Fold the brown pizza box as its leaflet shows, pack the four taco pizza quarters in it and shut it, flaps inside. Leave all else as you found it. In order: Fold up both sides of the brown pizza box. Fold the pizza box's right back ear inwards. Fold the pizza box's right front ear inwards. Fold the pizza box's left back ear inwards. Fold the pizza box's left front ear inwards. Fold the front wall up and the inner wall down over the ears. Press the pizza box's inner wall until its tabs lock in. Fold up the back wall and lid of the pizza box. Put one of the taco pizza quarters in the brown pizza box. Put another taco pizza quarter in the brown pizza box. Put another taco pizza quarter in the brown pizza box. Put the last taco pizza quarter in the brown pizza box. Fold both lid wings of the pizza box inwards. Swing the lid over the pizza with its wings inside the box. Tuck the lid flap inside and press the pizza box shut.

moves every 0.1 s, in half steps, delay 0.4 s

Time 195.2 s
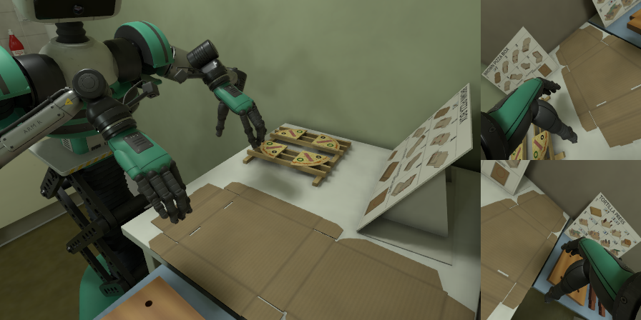C530 R459580362500600499581499441096t515488623i521606624m504606625r487607622l472604602e370564339 L495582428500600500419500559096t515512623i521394624m504394625r488393622l472396602e490572517

hold
R500492500e502506506 L500492500
R499474503e506510517 L498476501e488500490
R499460503499500498500e508506527 L498460501499500498500e477498485
R499458503e507500529 L498458501e476488488
R498468501e509502529 L498468501500500500500e477490490
R502486499501500502500e511516528 L500486500e481506488
Re509520518 Le488514490
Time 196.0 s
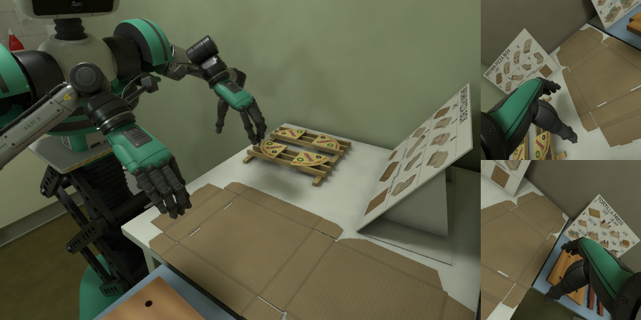C530 R460576362501600499581499441096t515488623i521606624m504606625r487607622l472604602e371565341 L495578428500600500419500559096t515512623i521394624m504394625r488393622l472396602e489572516

R502504499
L502500499
L500498500500500500500
hold
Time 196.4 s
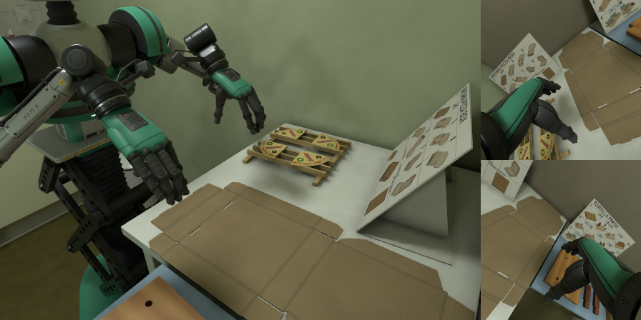C530 R459570362501600500581499441096t515488623i521606624m504606625r487607622l472604602e373566347 L494573428500600500419501559096t515512623i521394624m504394625r488393622l472396602e484570514

B497503496
B489510486
B481519475
B475525467
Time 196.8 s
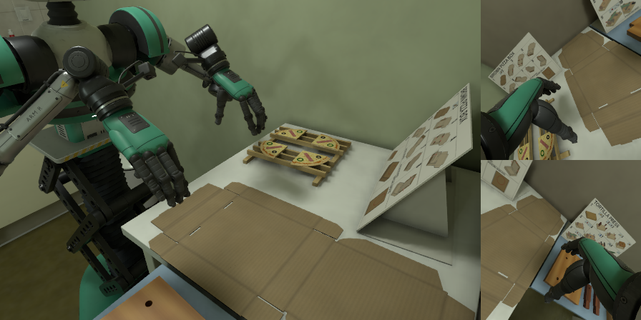C530 R459571362501600499581499441096t515488623i521606624m504606625r487607622l472604602e373567348 L495573428500600500419500559096t515512623i521394624m504394625r488393622l472396602e484572513

B474526466
B478521471
B487513482
hold
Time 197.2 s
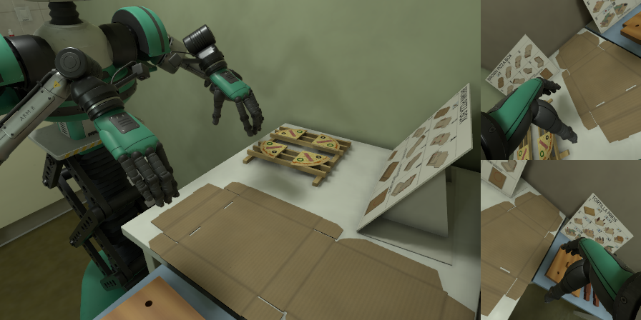C530 R453571365500600500577500437096t515488623i521606624m504606625r487607622l472604602e368567354 L492574429500600500422500563096t515512623i521394624m504394625r488393622l472396602e485572515

L502502489
hold
hold
hold
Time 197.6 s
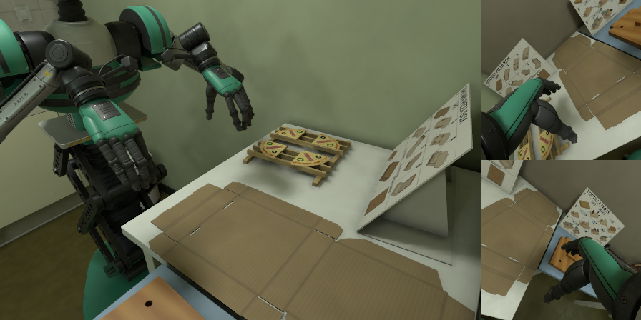C530 R444570374501600499573499431096t515488623i521606624m504606625r487607622l472604602e357567369 L487573434500600499427501568096t515512623i521394624m504394625r488393622l472396602e487572519

hold
hold
hold
hold
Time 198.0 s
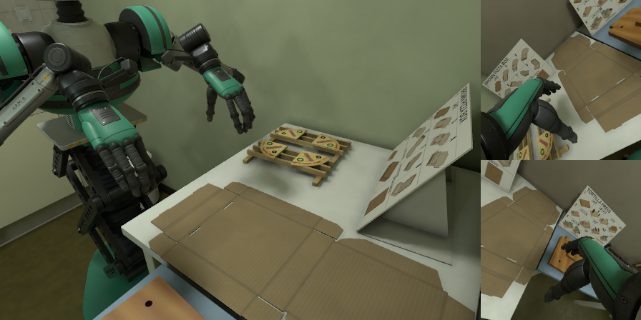C530 R444571372500600499573499431096t515488623i521606624m504606625r487607622l472604602e357567368 L488573432500600500427500568096t515512623i521394624m504394625r488393622l472396602e487572519

hold
hold
Li498500500m500512501r500507501l500501501
Li496500500m500543488r500533498l501518507
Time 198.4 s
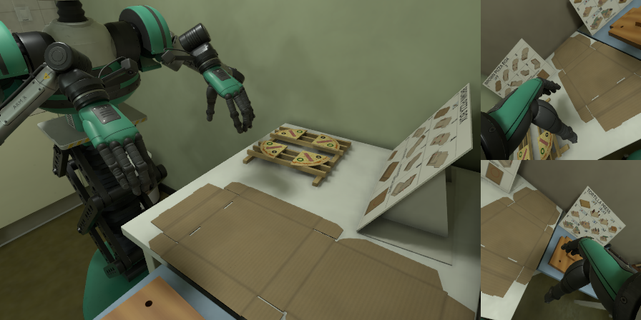C530 R444571372500600499573499431096t515488623i521606624m504606625r487607622l472604602e357567369 L488573433500600500427500568096t515512623i521394624m504394625r488393622l472396602e487572519

Li495500500m501559464r501562474l505549500
Lm502545454r502556453l507563474
Li498500500m502521464r500531450l505545454
Lm501505484r501507469l501517459
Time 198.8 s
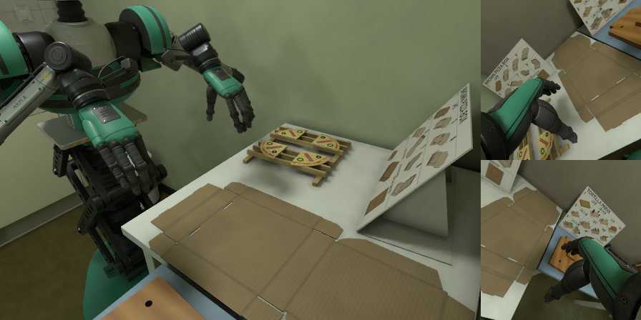C530 R444571372500600499573499431096t515488623i521606624m504606625r487607622l472604602e357567369 L488573433500600500427500568096t515512623i520394624m504401626r488397622l472397603e487572519

Lm501502493r501501492l500500479
Lm500500496r501500498l501500496
Rm500499500 Lm500500497r500500498l501500498
Ri498500500m500488501r500494501l500499500 Lr500500498l501500498
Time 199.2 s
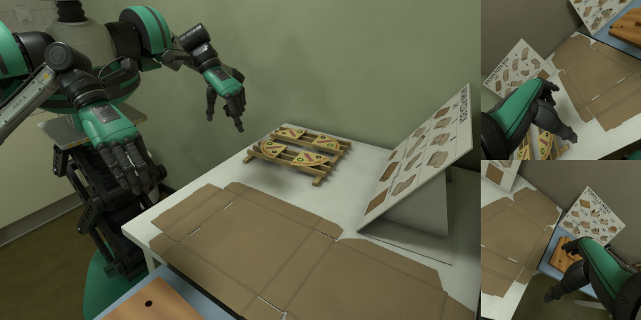C530 R444571372500600499573499431096t515488623i521606624m504606625r487607622l472604602e357567369 L488573433500600500427500568072t515512623i516396624m506456580r489460574l478462573e487572519

Ri496500500m500457488r500467498l502482507 Lr500500498
Ri495500500m502442464r502438474l505451500 Lr500500498
Rm502455454r502444453l507437475
Ri498500500m502479465r503468451l505455452
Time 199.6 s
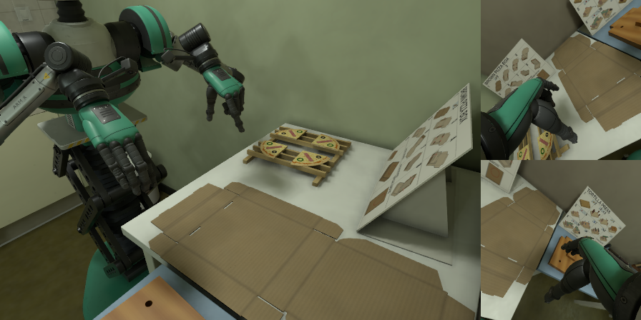C530 R444571372500600499573499431096t515488623i521606624m504606625r487607622l472604602e357567369 L488573433500600500427500568072t515512623i516394624m506456575r490460568l479461561e487572519

Rm501495484r502492471l503482460
Rm500498493r500499490l500500480
Rm500500495l501500497
R502504499500494500500t500505501i499495501r500501496l501501497 L502504499500506500500t500495501i500504501
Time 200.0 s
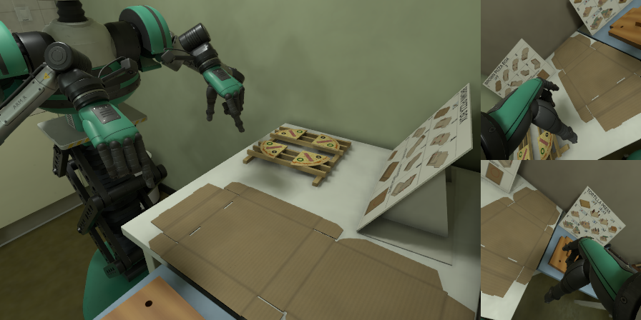C530 R444571372500600499573499431072t515488623i516604624m506546587r490542588l477545593e357567369 L488573433500600500427500568072t515512623i516394624m506456575r490460566l479461560e487572519

R507516497499478498500t500510501i499489501 L509514495498520501500t500490501i500510501
R511524496501468497500t500512501i500488501 L514524492497530499500t500489501i500511501
R511528496501464497500t500511500i500487496l500500499 L515526494497532499500t500489500i500513497
R511528494500464496500t500511494i500487488 L515526494496532501500t500489495i499513489
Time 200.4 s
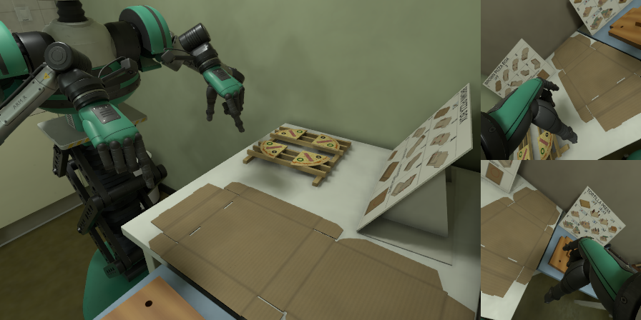C530 R444571372501600499573499432072t515488623i516605624m506544575r490540570l479538562e357567369 L488573433500600500427500568072t515512623i516395624m506456575r490460566l479461560e487572519

R511528496500464496500t500512487i501487483 L514524492496534501500t500488488i500514483
R511526496500464496500t500512483i500495490 L514524492496534500500t500488483i500508487
R511528496501464497500t500505490i501497493 L516526492496532500500t500494489i501503492
R511528496501464497500i500501500 L516526492497532499500t500496493i500501498
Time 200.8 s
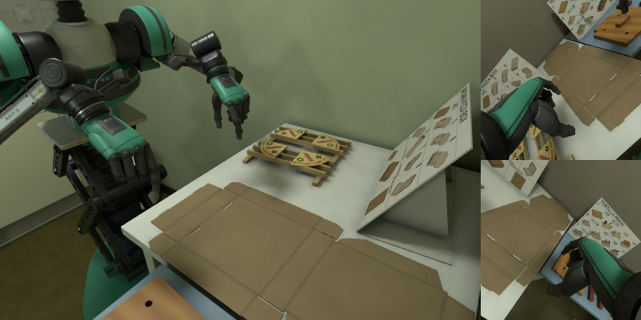C530 R447576371502600499587498451049t515502624i515588623m506544574r490540566l479539560e352568369 L490578431500600499443501582050t515499624i516410624m506456575r490460566l479461560e486572525

R511528494501464497500t500503500i501496499m500500499r500500499l500500499 L514526492497534499500t500497499i501503499m500500499
R512526493500464496500t500502498i500499499m500499500r500500499l501500500 L514526492496534501500t500499498i500501500m500500499
R513528495500464496500t500504499i500496499l500500499 L514526492496532501500m500500499
R511528496500464496500t501508498i501493498m500500497r500500497l500500498 L514524492497532499500m500500501
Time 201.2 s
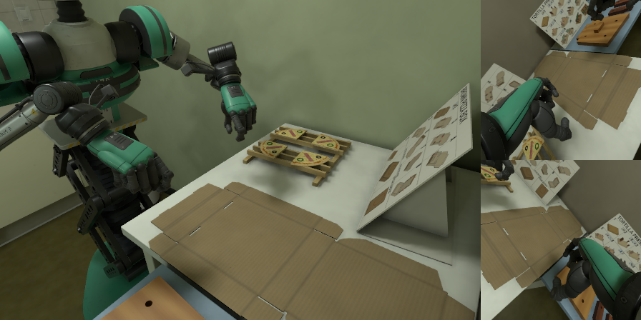C530 R449582370504600501597497476032t516514609i516579609m506544574r490540566l479539560e348570370 L494584430500600496466503594031t516486609i516422608m506456575r490460566l479461560e485572531

R511528496501464497500t501499499i500501500m500501500r500500501l500500501 L514526492497534499500i500499500m500500501
R511526496501464497500t500498499m500500501r500500501l500500501 L516526492496534500500
R513526495499464496500i499505500 L516526492496534501500
R513526495499464496500 L514524492497532499500
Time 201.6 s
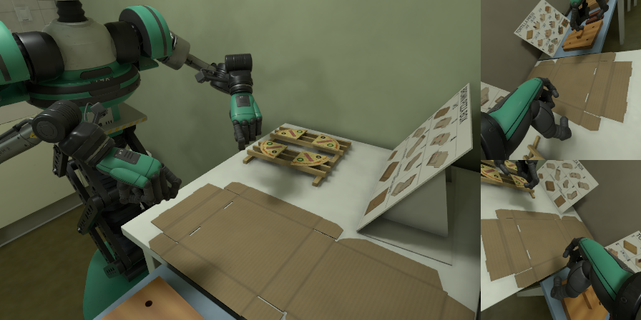C530 R452588369505600502600495503027t516517608i516576608m506543574r490540565l479539559e348570370 L497590428498600495490505599029t516484607i516423608m506456574r490460566l479461560e484572532

R513526495501464497500t500499500 L514524492497532499500
R511528496501464497500 L514526492497534499500
R511528496499462498500 L516526492497534499500
R513526495499464496500 L516524492497534499500
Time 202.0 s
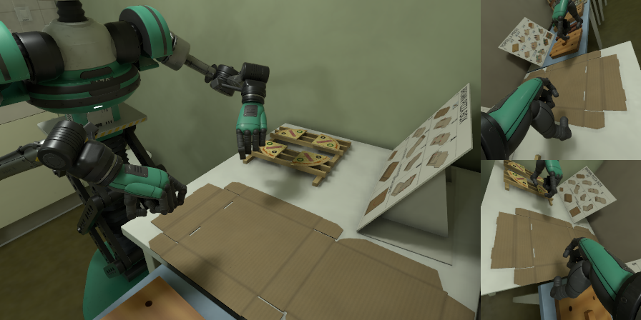C530 R455595368506600504595493530029t516517607i516577608m506543574r490540566l479539559e351572371 L500595426497600493515507599030t516484607i516422608m506456575r490460566l479461560e485573530

R512526493499464496500 L516524492498532501500
R511528494499464498500 L514526492498532501500
R511526496499464498500 L514526492497534499500
R509520496499470498500 L512520493497528499500
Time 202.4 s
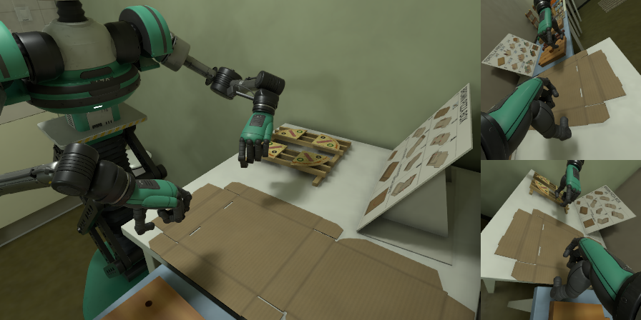C530 R458601367507600506583491555029t516516607i516578608m506543575r490540566l479539559e358572372 L503601424496600492539509591030t516484607i516422608m506456575r490460566l479461560e485574524

R506510498
R502502499500496500500
R498498501
hold
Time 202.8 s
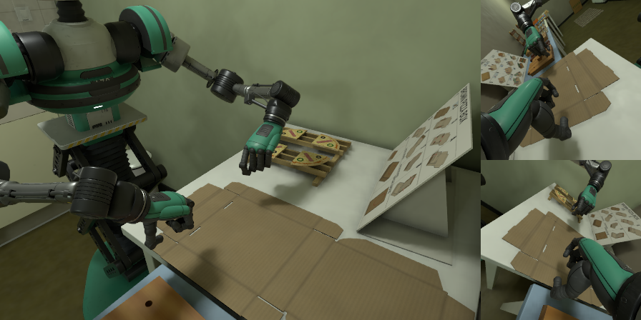C530 R460607366507599508566490575029t516516607i516578608m506543575r490540566l479539559e367571373 L506607422493599492561510579030t516484607i516422608m506456575r490460566l479461560e486574515

hold
hold
Le490512491
Le479528478
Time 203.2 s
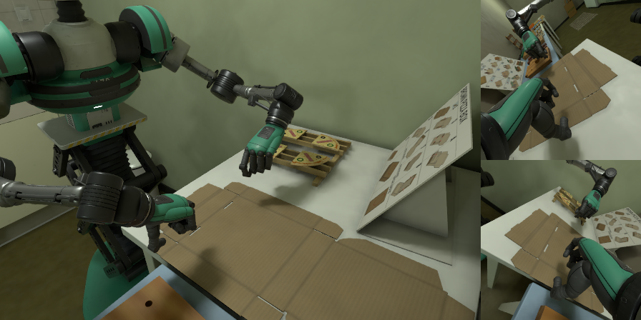C530 R460607366506599508563490577029t516516607i516578608m506543575r490540566l479539559e370570373 L507607422493599492563511577030t516484607i516422608m506456575r490460566l479461560e486573513

Le470536471
L500500500e468536465
Le467532463
L500500500e469528463
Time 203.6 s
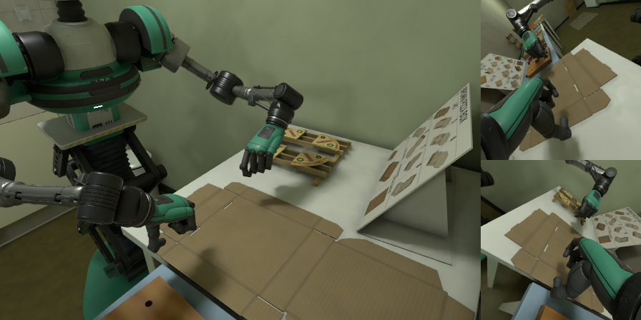C530 R461607365506599508563490577029t516516607i516578608m506543575r490540566l479539559e370570373 L507607422493599492563511577030t516484607i516422608m506456575r490460566l479461560e486574512

Le480516476
hold
hold
hold
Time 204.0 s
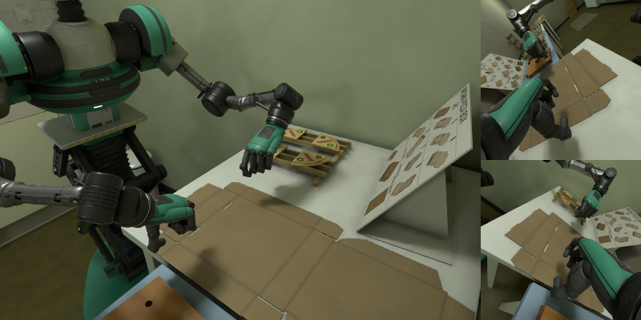C530 R461608365506599508563490577029t516516607i516578608m506543575r490540566l479539559e370570373 L507607422493599492563511577030t516484607i516422608m506456575r490460566l479461560e479582505

R501526497 L502526499499502498500
R502552493 L504552499
R502566493 L506566500
R502560495 L506560500
R500548496 L503548501
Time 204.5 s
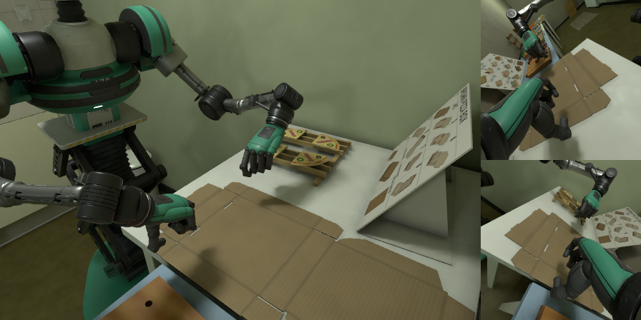C530 R461607365506599508563490577029t516516607i516578608m506543575r490540566l479539559e370570373 L507607422493599492563511577030t516484607i516422608m506456575r490460566l479461560e476584502

R499534498 L501534502
R500524500 L500524500
R500518500 L500518500
R500510500 L500510500
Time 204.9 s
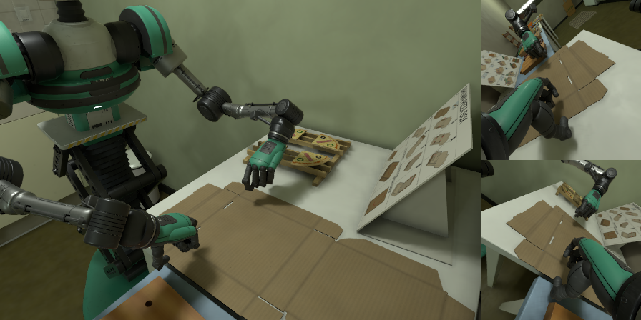C530 R461620364506599508563490577029t516516607i516578608m506543575r490540566l479539559e372573376 L508620422493599492564510577030t516484607i516422608m506456575r490460566l479461560e475586503

R498508501
hold
hold
R501502504502500499500 L497504497t501500500
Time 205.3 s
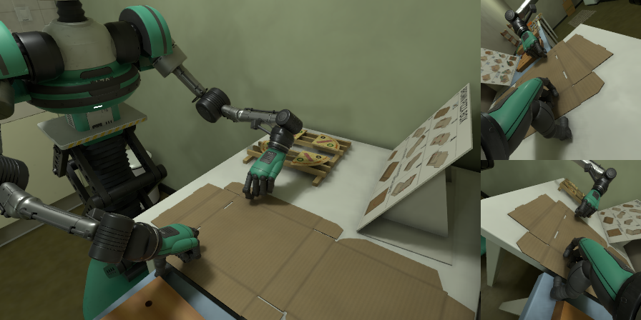C530 R461625364506599508563490577029t516516607i516578608m506543575r490540566l479539559e373574377 L508626422494599492564510577030t516484607i516422608m506456575r490460566l479461560e474586502

R504498509 L493504494
R507496512 L489504489
R509496512 L487504488
R511498513 L487504488
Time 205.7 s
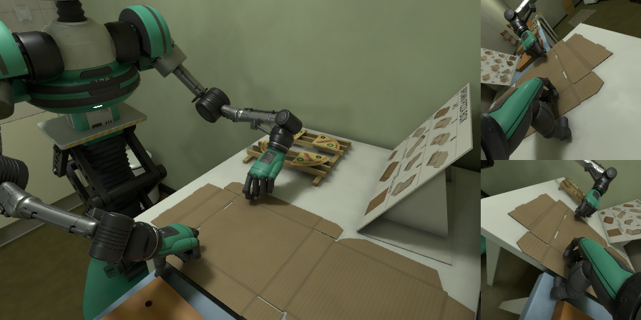C530 R461625364506600507563490577029t516516607i516578608m506543575r490540566l479539559e373574377 L508626422494600492564510577029t515484607i516422608m506456575r490460566l479461560e474586502

R512498515 L486504486
hold
Rt500504499
Rt499505498 Lt500496499
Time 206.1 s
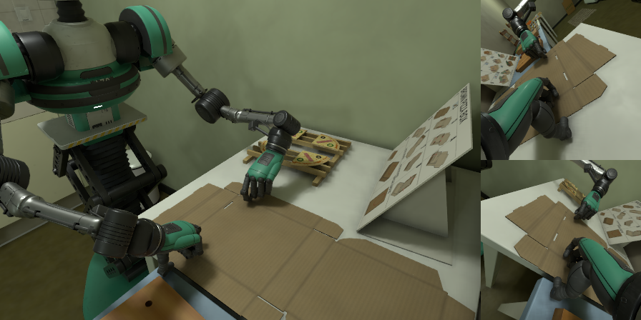C530 R462625366507599508563490577031t516515607i516578608m506543575r490540566l479539559e373575377 L507626421495600492563509577030t516485607i516422608m506456575r490460566l479461560e473587502

Rt499506498 Lt500495499
R506502511t499507497 L489506493
R504502522502500499500t499507497e491504499 L488506502t500494498
R503502535t499508497 L488506513499502503500t500493498
R501502542502502499500t499508496 L486506520
R500502545 L486506520499504503500t500493498
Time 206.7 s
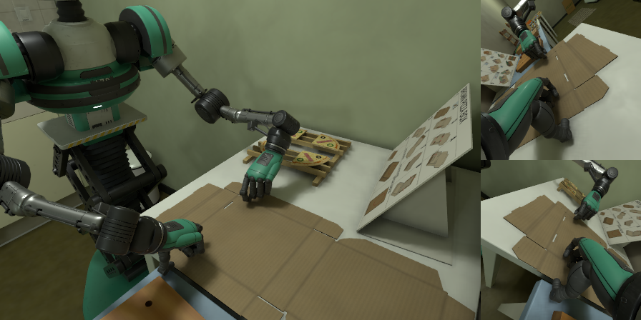C530 R463625366506600507563490577033t516513608i516578608m506543575r490540566l479539559e374575378 L506626420495600492563509577033t516487608i516422608m506456575r490460566l479461560e473587501

R496502544t499508496 L481506518
R491502544504500499500t499508495 L476506516497504503500t500493497
R487502544504502499500t499508495 L472506515t500492497
R482504543504502499500t499508495 L467506515500504504500
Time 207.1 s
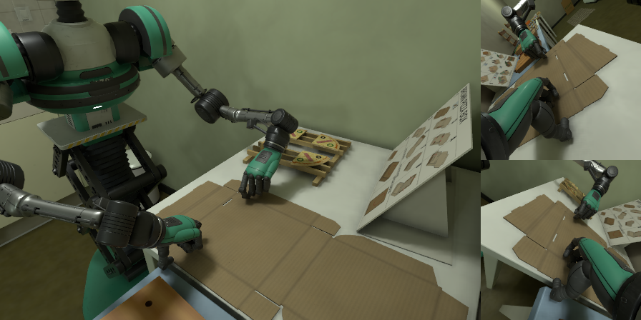C530 R461625370506600507565491576032t516514608i516578608m506543575r490540566l479539559e370576377 L506626424495600493564509576032t516486608i516422608m506456575r490460566l479461560e472588504

R482504543 L463506514500504504500t500492497
R482504543504502499500 L462506512499504503500
R482504543 L462506512499504503500t500491496
R480504544504502499500 L462506512498506505500
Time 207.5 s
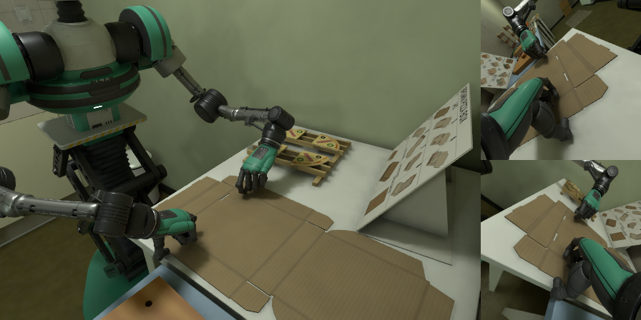C530 R457625376506600507566491575030t516516607i516578608m506543575r490540566l479539559e364579378 L504626430495600492565509575031t516485607i516422608m506456575r490460566l479461560e471590510

R480504544 L462508512
R483506545504500499500 L463506510499504503500
R498504539 L465506498
R511504534 L471504485
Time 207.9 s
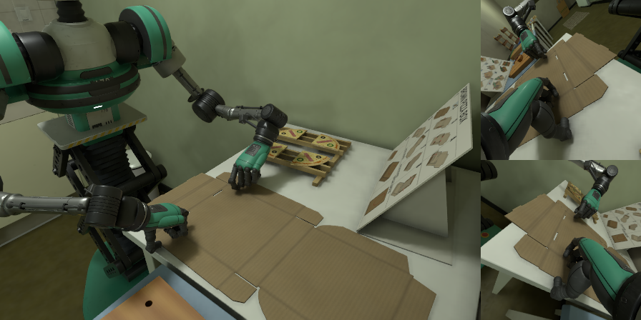C530 R452625382507600507567491573029t516516607i516578608m506543575r490540566l479539559e356581378 L499626434495600493567509574031t516485608i516422608m506456575r490460566l479461560e468591515

R516504530t500507496 L475504480t499491495
L476506481
R513506527504498499500t500509495
Lt499488493
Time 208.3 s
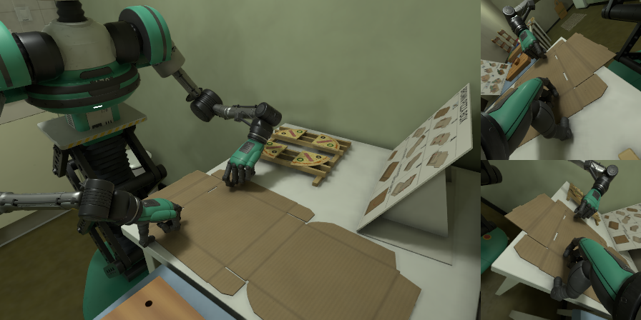C530 R448625386507600506569491572030t515515607i516578608m506543575r490540566l479539559e350581379 L495626438496600493568508573031t516485608i516422608m506456575r490460566l479461560e466593520

Rt500510494 Lt499488493
R512506525 Lt498488493
R512502525500498504500t500511494 L477504483502502499500t498487492
R512500525493498509500 L477500483509502495500
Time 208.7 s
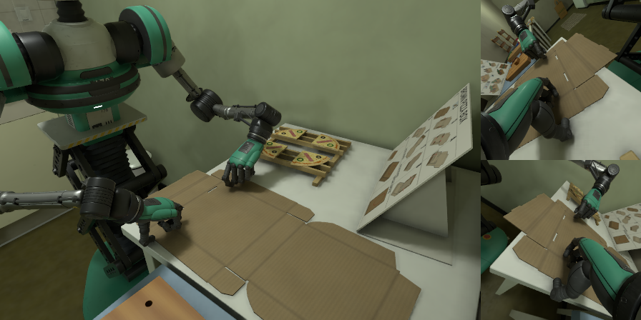C530 R448625386507600505569492572031t516514608i516578608m506543575r490540566l479539559e350581379 L495625437496600493568508573032t517487609i516422608m506456575r490460566l479461560e466593520

R514498525489498511500t500511493 L478498483514502491500t498487491
R514496525488498513500 L480496482514502486500
R514496525484498515500t498512491 L480496482515502484500t497493497i500501500
R514496525484498515500t497506499i500497500m500500499 L478498483516502485500t497494499i500505499m500500498r500500498l500500499
R515496522491500510500t497508499i501494499m500500497r500500497l500500498 L481498484510500492500t498490499i501509498m500500497r500500497l500500497
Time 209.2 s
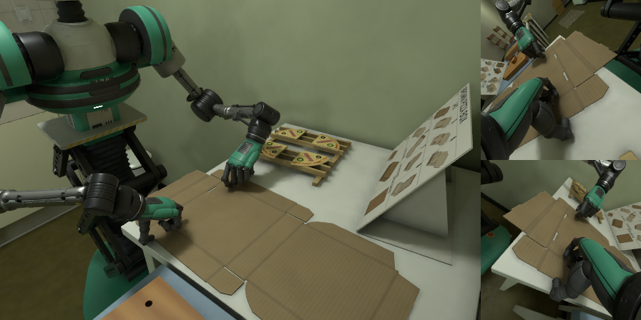C530 R448625386502600502569497572032t517514609i516578608m506543575r490540566l479539559e351581378 L495626438499600498568503573031t517486609i516422608m506456575r490460566l479461560e467592519

R513498517497500503500t497512498i501490498l501500497 Lt498485497i501508498m500500497l501500497
Rm500500497r500500497 Lt498485497i500504500m500500497r500500497
Rt499513497i500498500m500500497r500500497l501501497 L491498493t499493495i499492502m500500502r500500502l500500502
Rt499507495i498510503m500500503r500500502l500500502 Lt499492494m500500503r500500502
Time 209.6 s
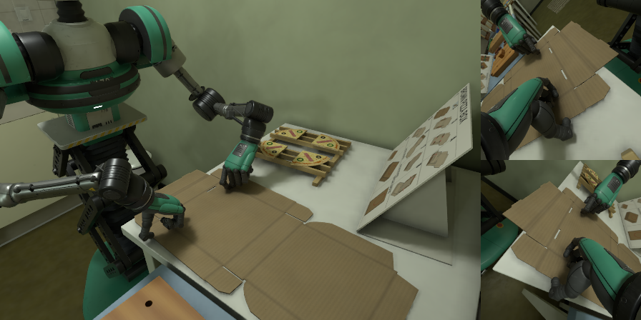C530 R448625387491599490568514572031t519514610i516577606m506543574r490540566l479539559e356579377 L494625437510599510568486572032t518488611i516425606m506456574r490460566l479461559e469591518

R506496511498498501500t499508494r500501503 L491498493501502497500t500491493i499491502l500500502
R506494511489498511500t499510492l500500503 L491496493511502489500t499490492i499493502r500500501l500500501
R507494512480498520500t499511492i499507502r500500502l500500502 L488494492521502481500t498489492i498493502
R509492514475500524500t499511491i499507502 L488492490525500476500t498490491e508496471
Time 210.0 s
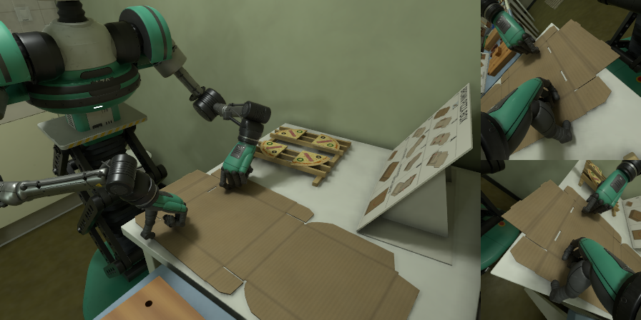C530 R449625388489599488568516572031t516510612i518568605m506543571r490540562l479539556e358579377 L494625437511599512567484572032t516491612i517431606m506456571r490460563l479461557e469591517

R510490515476500522500t498510490 L485492489523500476500t498490491i499494503e505496468
R513486518t498510490i499506502 L484488485511500489500t498491491i499495503
R517482523501498497500 L478484481499500503500
R522476530514498486500i499500500 L474478476488502513500i499499501
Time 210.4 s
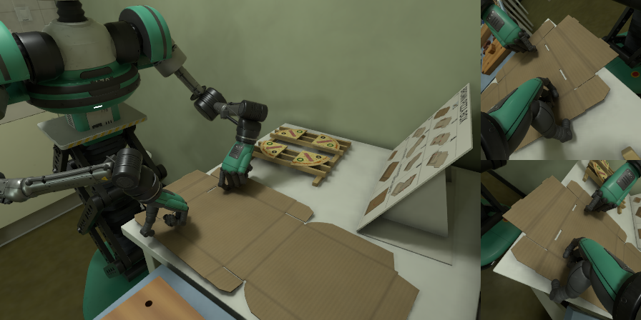C530 R448624387482596481566526570033t517511610i516575606m506543574r490541565l479539559e361578376 L494624437518596519566474570033t517488610i517424606m506456574r490460565l479461559e471590515

R520476531523498481500t497508492i500497500 L472478476480502520500i500503499
R504490509526500479500 L490490495475502524500
R484508485529500476500i500498499 L513508518474502527500t498494494i501503499
R473528474529500476500i500499499 L528526528476502528500
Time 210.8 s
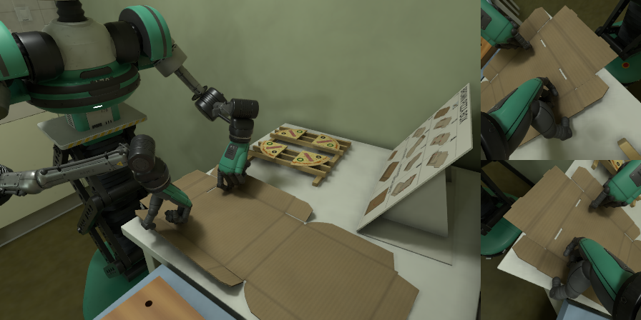C530 R449621387474592472564538567032t518515608i516581608m506543574r490540566l479539560e366576376 L494621437527592527563462568033t517485609i515418609m506456574r490460566l479461559e472589512

R476536477526500477500t498498498 L524534523477500524500t499501498
R493536494516500485500t498496499 L507534506484500515500t499504499
R511530513t499495499 L488530490t499506500
R525518527497498503500t499495499 L476518475503500497500t499506499
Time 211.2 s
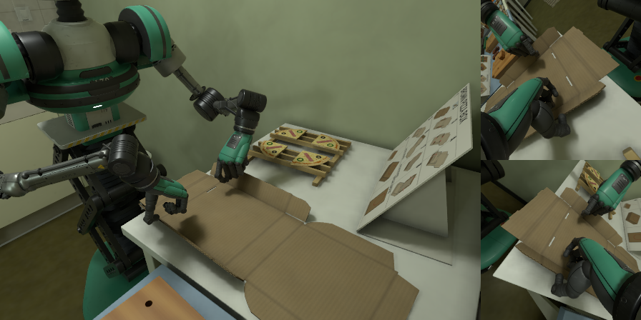C530 R449617388489599489568516572023t516523604i516579608m506543574r490540566l479539560e359577376 L493618437512599511568484572024t515477604i516421608m506456574r490460566l479461559e470590516

R531508535489498511500t499497498 L468510465512500491500t499503498
R532498539483498517500 L465500464518502485500
R533492541478498521500t497506495 L464496467523502481500
R533486541479498519500t497510493 L461490466521502481500t498490494
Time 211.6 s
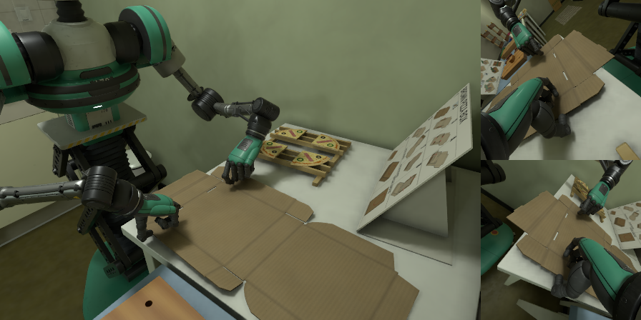C530 R446623386500600500569500572027t516519606i516578607m506543574r490540566l479539560e351580377 L495624439501600500569499573027t515481605i516422608m506456574r490460566l479461559e467592519

R533484541485498512500t497514492 L461488464512502487500t497487492
R533484543503498497500t496518490 L459486464497502503500t497483491
R532488546521498481500t496521489 L459490464482502520500t497480489
R532496546531496473500t495524488 L461500466473504530500t497477488
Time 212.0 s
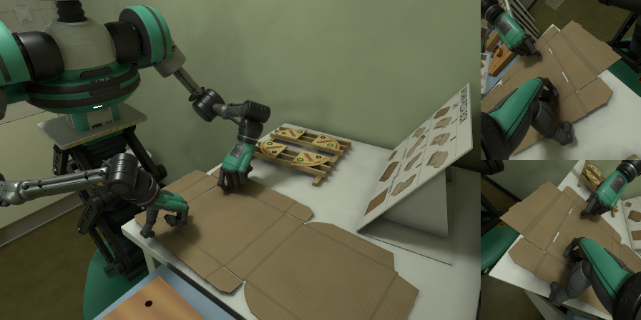C530 R450624389487598487568519571041t517505611i516578607m506543574r490540566l479539560e360579377 L493624436513598514567481572040t517494610i516422608m506456574r490460566l479461559e469591515

R503510492498500505500t496526487 L508510499504500499500t497475487
hold
Rt497518489
hold
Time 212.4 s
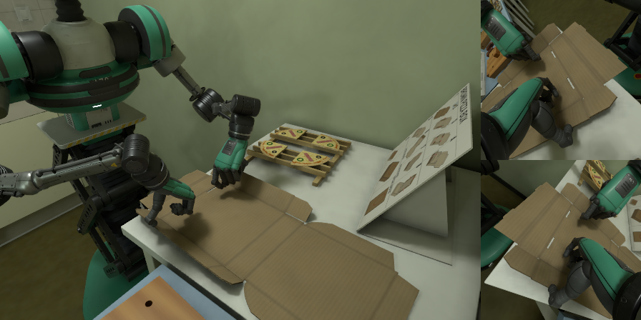C530 R453618392486598483568522570045t517500612i516578607m506543574r490540566l479539560e365578377 L490618432517597515566478572044t517499612i516422608m506456574r490460566l479461559e470590512

Rt494507494 Lt496498497
R512530504t494502497 Lt497503500
Lt498507502
Rt496495501 Lt498509503
